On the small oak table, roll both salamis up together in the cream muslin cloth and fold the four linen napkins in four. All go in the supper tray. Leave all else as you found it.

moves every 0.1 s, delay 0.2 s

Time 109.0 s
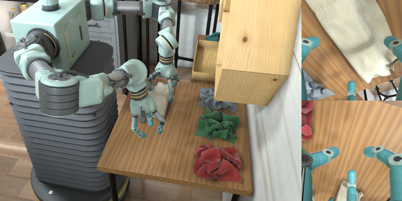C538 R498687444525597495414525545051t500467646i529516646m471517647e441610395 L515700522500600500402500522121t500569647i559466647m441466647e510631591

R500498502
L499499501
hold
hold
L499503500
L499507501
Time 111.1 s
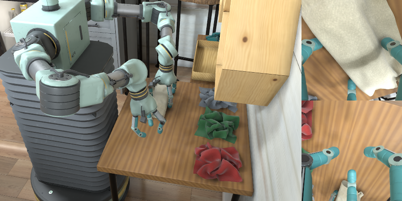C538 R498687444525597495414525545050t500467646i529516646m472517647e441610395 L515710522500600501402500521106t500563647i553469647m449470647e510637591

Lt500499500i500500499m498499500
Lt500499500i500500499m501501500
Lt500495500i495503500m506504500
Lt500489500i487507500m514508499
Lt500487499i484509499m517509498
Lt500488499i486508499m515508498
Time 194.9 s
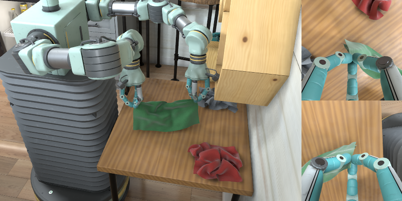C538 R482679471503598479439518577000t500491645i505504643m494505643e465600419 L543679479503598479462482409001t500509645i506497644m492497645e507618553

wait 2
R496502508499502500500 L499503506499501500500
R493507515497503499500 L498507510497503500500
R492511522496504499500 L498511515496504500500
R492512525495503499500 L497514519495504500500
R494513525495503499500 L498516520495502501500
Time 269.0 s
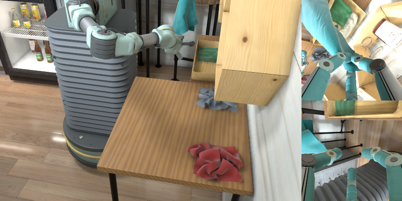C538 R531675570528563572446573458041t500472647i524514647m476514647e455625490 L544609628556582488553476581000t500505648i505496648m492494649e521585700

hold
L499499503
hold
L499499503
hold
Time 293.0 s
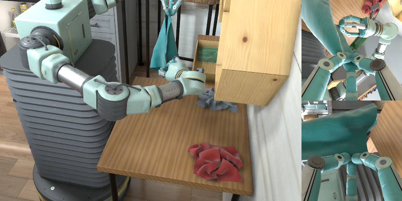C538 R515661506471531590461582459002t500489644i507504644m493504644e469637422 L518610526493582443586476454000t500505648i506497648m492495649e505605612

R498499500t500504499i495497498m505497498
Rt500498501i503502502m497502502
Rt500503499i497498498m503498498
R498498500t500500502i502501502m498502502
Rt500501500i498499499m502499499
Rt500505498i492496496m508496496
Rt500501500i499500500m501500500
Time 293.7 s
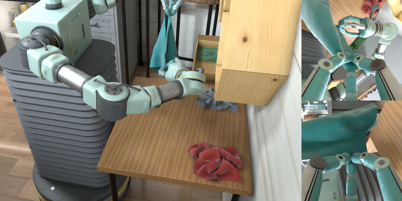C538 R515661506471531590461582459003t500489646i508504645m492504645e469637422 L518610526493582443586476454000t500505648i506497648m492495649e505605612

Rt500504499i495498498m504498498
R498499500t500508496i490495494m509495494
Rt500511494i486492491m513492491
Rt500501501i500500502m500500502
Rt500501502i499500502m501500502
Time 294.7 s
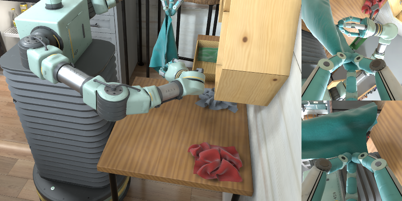C538 R515661506471531590461582459000t500492648i507504648m493504647e469637422 L518610526493582443586476454000t500505648i506497648m492495649e505605612

Rt500509495i489493494m510494494
Rt500515491i482489488m517489489
Rt500519489i477486484m522487485
hold
hold
hold
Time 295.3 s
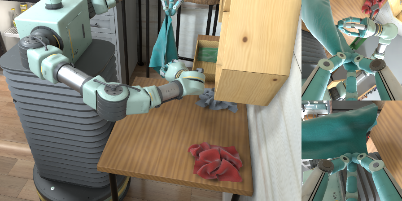C538 R515661506471531590461582459000t500494648i506504649m494504648e469637422 L518610526493582443586476454000t500505648i506497648m492495649e505605612

hold
hold
hold
hold
hold
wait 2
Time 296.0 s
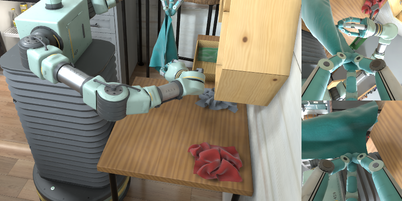C538 R515661506471531590461582459000t500494648i505504649m494504649e469637422 L518610526493582443586476454000t500505648i506497648m492495649e505605612

hold
hold
hold
hold
hold
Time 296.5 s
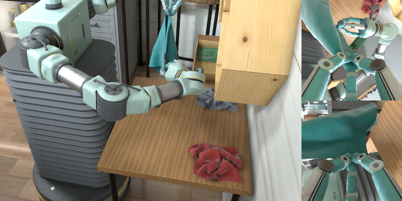C538 R515661506471531590461582459000t500494648i505504649m494504649e469637422 L518610526493582443586476454000t500505648i506497648m492495649e505605612

hold
hold
hold
hold
hold
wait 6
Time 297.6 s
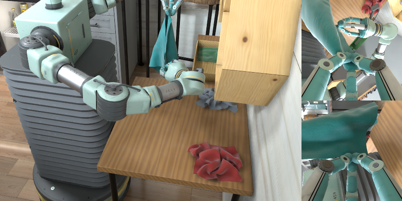C538 R515661506471531590461582459000t500494648i505504649m494504649e469637422 L518610526493582443586476454000t500505648i506497648m492495649e505605612

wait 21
R496497499499502499500
R493496497498504499500
R490494495496507499500
R488493493496509499500
R487492493495510499500
R486492492496511499500
R486493492496511499500
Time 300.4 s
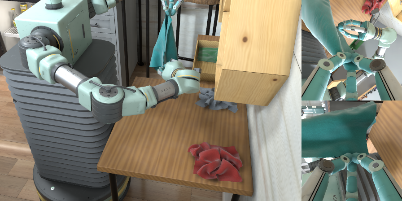C538 R513660505477535591459581459000t500494648i505504649m494504649e465635417 L518610526492582443586476454000t500505648i506497648m492495649e505605612

R487493492497511499500
R488493494497510499500t500502498i498498498m502498498
R490494495498508500500t500501498i499499498m502499498
R493496497499505500500t500501498m502499498
Rm503498498
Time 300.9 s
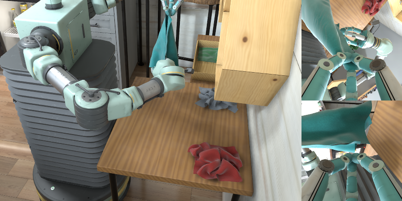C538 R508658502491540591454580461000t500494649i506504649m494504649e455632408 L518610526493582443586476454000t500505648i506497648m492495649e505605612

R498498500t500505498i494497497m505497497
Rt500506497i493496496m506496496
hold
Rt500505497
hold
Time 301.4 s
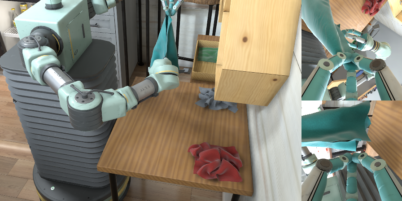C538 R507657501495540591452579462000t500493648i506504648m494504648e453631406 L518610526492582443586476454000t500505648i506497648m492495649e505605612

Ri493496496m507496496
hold
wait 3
R499500500 L499499501499498498500
R499500498499501500500i494497496m506496496 L498499501499496497500
R500501497t500503498i496498497m504497497 L498498501498493496500
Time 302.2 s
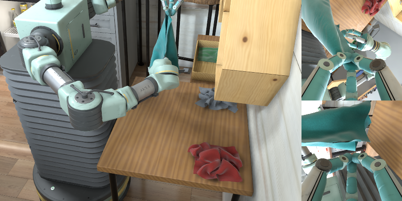C538 R507657501495540591452579462000t500493647i506504648m494504648e453631406 L518610526493582443586476454000t500505648i506497648m492495649e505605612

R500501497t500499498i500500498m500500498 L497498501498492495500
R501502496499501499500t500494499i504502499m496502499 L498498501498491495500
R501502496t500496500 L498499501498490494500
R501502495499501500500t500495500i505503500m495503500 L498498501498489494500
R501502495499501500500t500496500i505503500m495503500 L498498501497488494500
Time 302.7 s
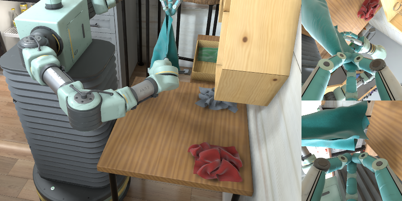C538 R507658500496541591452579462002t500491646i507505647m492505646e452631405 L518610526502581441588470462000t500505648i506497648m492495649e505606614

R501503495499502500500i503502500 L498497501497488494500
R501503495t500496500i503502500m497502500 L498498501496487493500
R501503495499502500500 L498498501496487493500
R501503494498501500500t500497500i503501500m498501500 L498498501495487492500
R501503494498501500500 L498498501495487493500e500505503
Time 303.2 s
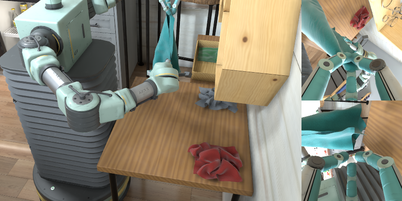C538 R508659498498542591451579462014t500485646i513508646m487508646e451631404 L519610527517578440590463477000t500505648i506496648m492494649e504606617

R501503494498501500500t500497500i503501500m497501500 L497498501495487492500
R501503494 L497498500495486492500
R501503494499502500500t500497500i503502500m497502500 L497498500496486492500
R501503494 L498498500497485492500
R501503494499502500500t500497500i503502500m497502500 L498498500498486492500
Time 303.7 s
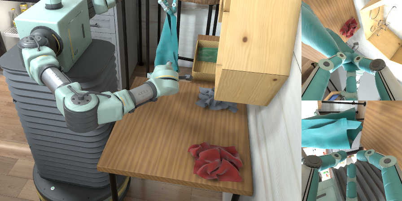C538 R509661495499544590450578461022t500481646i516509646m484509646e450631404 L519609527538571440587451498000t500505648i506496648m492494649e503607619

R501503494 L498498499500485491500
R501503494499501500500t500497500i503502500m497502500 L498498499501485491500
R501503495499501500500i502501500 L498498499502485491500
R501503495499502500500t500497500i503501500m497501500 L498498499502485491500
R501502496i502501500 L498498499503486490500
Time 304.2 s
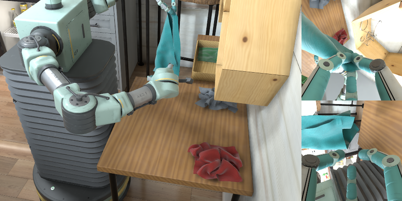C538 R510663492501545589449577461030t500477646i520512646m480512646e449632403 L519609527558563449579442517000t500505648i506496648m492494649e502601617

R501502496499501499500t500497500i502501500m498501500 L498498500503486490500
R501502496499501499500 L498498500503487491500
R500502496t500498500i502501500m498501500 L499498500502488492500
R500501497499501500500 L499498499502490492500e493476485
R500500498 L499499500502491493500
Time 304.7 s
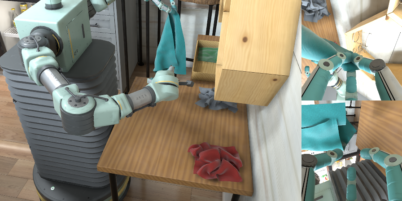C538 R511665490503546589449577461037t500473646i523513647m477513646e448632403 L519608527575556464566431530000t500505648i506496648m492494649e500591611

R500500499
L499499501501497497500
L499499501500499499500
hold
hold
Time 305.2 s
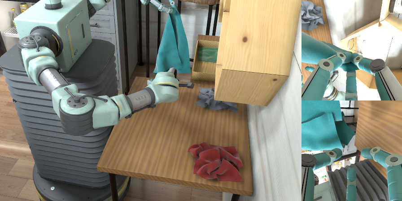C538 R511665489504547588449577461040t500472646i524514647m476514646e448632402 L520608527583550474556425535000t500505648i506496648m492494649e498583606

R499498501
hold
R499497501
hold
hold
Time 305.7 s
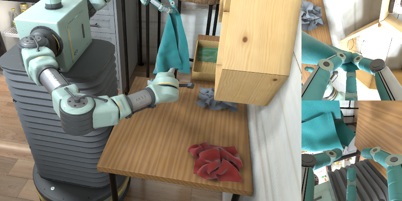C538 R511666489503547588449577461040t500472646i524514647m476514646e448632402 L520608527583550474556425535000t500505648i506496648m492494649e498583606

R499498502
hold
hold
hold
hold
hold
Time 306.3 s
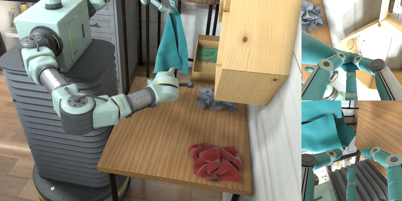C538 R511665489503547588449577461040t500472646i524514647m476514646e448632402 L520608526583550474556425535000t500505648i506496648m492494649e498583606

hold
hold
hold
hold
hold
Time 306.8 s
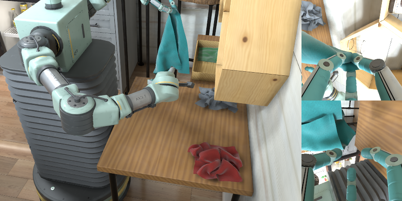C538 R511665489503547588449577461040t500472646i524514647m476514646e448632402 L520608526583550474556425535000t500505648i506496648m492494649e498583606

hold
hold
hold
hold
L499499501500504500500
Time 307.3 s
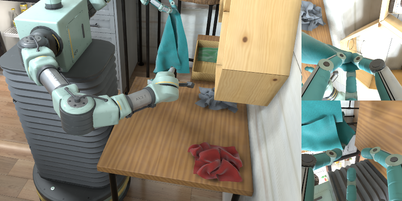C538 R511665489503547588449577461040t500472646i524514647m476514646e448632402 L520608526583550474556425535000t500505648i506496648m492494649e498583606

L498499502499507500500
L498499503499511501500
L499499504498513501500
L499498504499514501500e503525526
L500499503499515501500e503527527
L499498503499517501500
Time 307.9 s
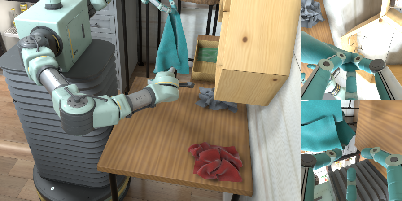C538 R511665489504547588449577461040t500472646i524514647m476514646e448632402 L519608526580550467559425531000t500505648i506496648m492494649e499587610

L499499503498518501500
L499498504498519500500
L500499504499519500500
L500498503499519499500
L500499503500520499500
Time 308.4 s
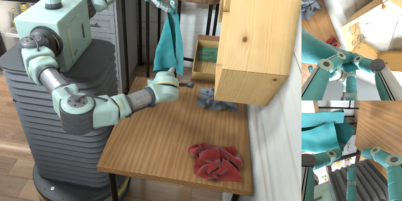C538 R511665489504547588449577461040t500472646i524514647m476514646e448632402 L519608527569550447566427517000t500505648i506496648m492494649e500599621

L500499503500520499500
L500499503501520498500
L500498503501520498500
L500498503501519497500
L500498502502519497500
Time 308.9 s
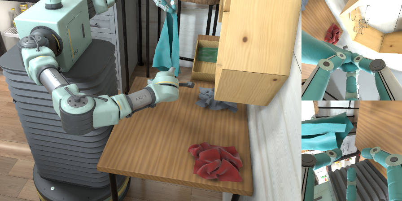C538 R511665489504547588449577461040t500472646i524514647m476514646e448632402 L519608528552550431567426498000t500505648i506496648m492494649e498610630

L500499502502519497500
L500499502502520497500
L500499502502520498500
L500498502502520498500
L500498502501520499500
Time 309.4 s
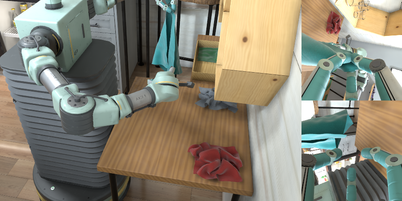C538 R511665489504547588449577461040t500472646i524514647m476514646e448632402 L519608528533550420561424478000t500505648i505496648m492494650e497617634

L500499501501520499500
L500499501500520500500
L500498501500519500500
L500499502500519501500
L500499501500518501500
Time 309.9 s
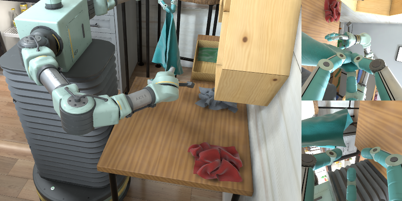C538 R511665489504547588449577461040t500472646i524514647m476514646e448632402 L519608529511551415551424461000t500505648i505496648m491495650e498620633

L500499501500517501500
L500499501499516501500
L500499501499514501500
L500499501499513502500
L500499500500511502500
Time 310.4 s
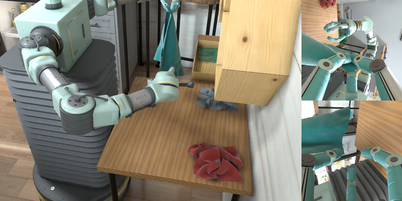C538 R511665489503547588449577461040t500472646i524514647m476514646e448632402 L519608529488551415541424449000t500505648i505496648m491495650e501622628

L499499500500508501500
hold
hold
hold
hold
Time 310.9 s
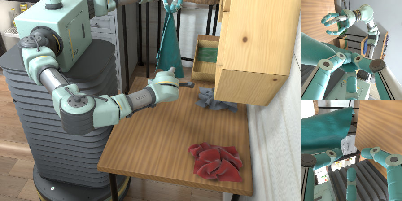C538 R511665489503547588449577461040t500472646i524514647m476514646e448632402 L519608529475550417535425444000t500505648i505496648m491495650e503622624

hold
hold
hold
hold
hold
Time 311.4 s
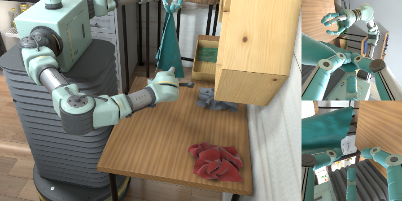C538 R511665489504547588449577461040t500472646i524514647m476514646e448632402 L519608529475550417535425444000t500505648i505496648m491495650e503622624

hold
hold
hold
hold
hold
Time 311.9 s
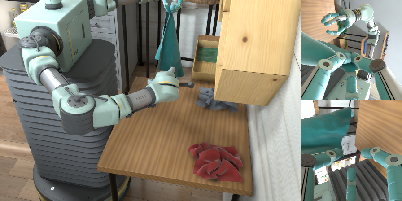C538 R511665489503547588449577461040t500472646i524514647m476514646e448632402 L519608529475550417535425444000t500505648i505496648m491495650e503622624

hold
hold
hold
hold
hold
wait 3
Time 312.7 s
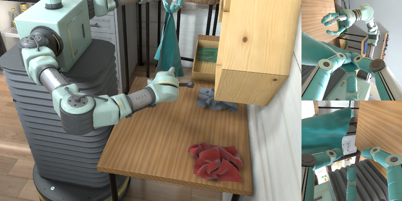C538 R511665489503547588449577461040t500472646i524514647m476514646e448632402 L519608529475550417535425444000t500505648i505496648m491495650e503622624

hold
hold
hold
hold
hold
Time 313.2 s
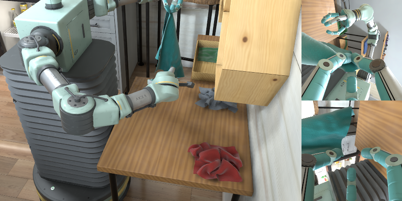C538 R511665489503547588449577461040t500472646i524514647m476514646e448632402 L519608529475550417535425444000t500505648i505496648m491495650e503622624

hold
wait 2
R496498502502502500500
R492498505504505499500i499500500
R489498507507507499500
R487498508509508498500 L498498499
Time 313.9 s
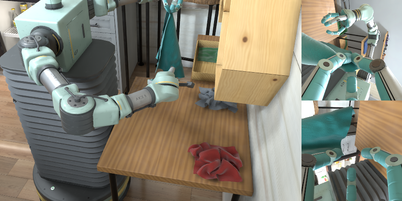C538 R511665489504547588449577462040t500472646i524514647m476514646e448632402 L519608529475550417535425444000t500505648i505496648m491495650e503622624

R486498510510508498500t500503499i495497498m505498498
R486498511511508498500t500501500i500499500m501500500e484514492
R486498513511508499500t500503499i495497498m504498499e486514494 L499499500
R487499514510507499500t500500501i502501501m499500501
R488499515510506499500t500502499i496498499m503498499
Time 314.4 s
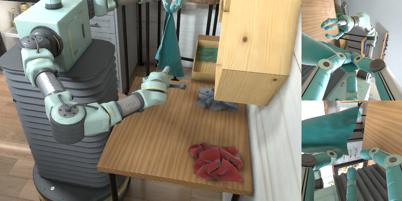C538 R507664493514536592447582476035t500474646i521512646m478513645e441637398 L519608529475550417535425444000t500505648i505496648m491495650e503622624

R490500516509505499500t500498501i502501501m498501501
R493500516507504499500t500499501i502501501m499501501
R496499516505503500500t500498501i501501501
R499499516t500503499i496498499m504498499
R501499516t500501500i500501500m501500500
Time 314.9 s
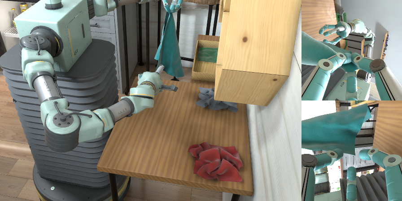C538 R503664499523523595447584492035t500474646i521512646m478513646e437643397 L519608529475550417535425444000t500505648i505496648m491495650e503622624

R502500516i501501500m499500500
R502501516i501501500m499500500
R502502516i501500500m499500500
R502503516
R502503516
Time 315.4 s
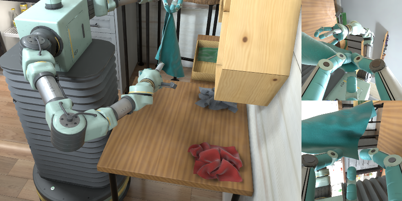C538 R504664504524521595447585495034t500474647i521513646m479512646e440644400 L519608529475550417535425444000t500505648i505496648m491495650e503622624

R502503514
R502502513
R501502511
hold
hold
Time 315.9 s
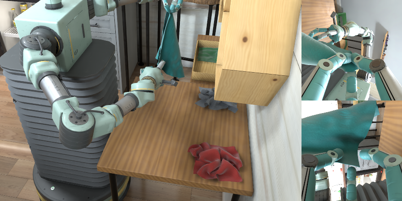C538 R505666511524521595447585495035t500474647i521512646m478512646e445645403 L519608529475550417535425444000t500505648i505496648m491495650e503622624

R499499501
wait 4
R499499500
hold
hold
R499499500t500502500i499499500m501499500
Rt500506498i494496498m507496498
R498499500t500502500i498499500m502499500
Rt500506498i493496497m508496497
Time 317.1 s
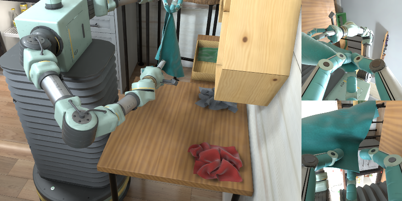C538 R506667513524521595447585495033t500475647i521512646m479512646e447646404 L519608529475550417535425444000t500505648i505496648m491495650e503622624

Rt500499501i502501501m498501501
Rt500503499i496498499m504498499
Rt500500501i501501502m499501502
Rt500503499i497499499m503498499
Rt500500501i501501502m499501502
Rt500503499i496497498m504497498
Rt500501501i500500501m500500501
R498499501t500502499i497498499m503498499
Rt500506498i493496497m508496497
Rt500501500i499499500m501499500
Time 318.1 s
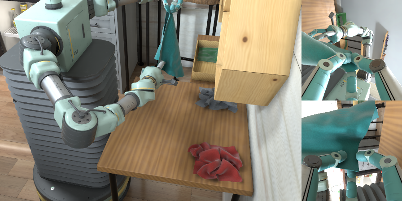C538 R506667513524521595447585495019t500482646i515509645m485508645e446646403 L519608529475550417535425444000t500505648i505496648m491495650e503622624

Rt500505498i494497497m506497497
Rt500498501i502501501m498501501
R498498500t500504499i495497498m505497498
Rt500507497i491495495m510495495
Rt500509496i488493494m512493494
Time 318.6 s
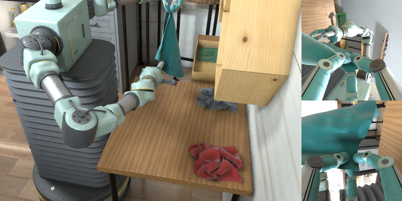C538 R505667513524521595447585495010t500486645i511506644m490506644e446646403 L519608529475550417535425444000t500505648i505496648m491495650e503622624

Rt500508497
hold
Rt500507497i490496495m510495495
hold
R498499501t500508496i490495494
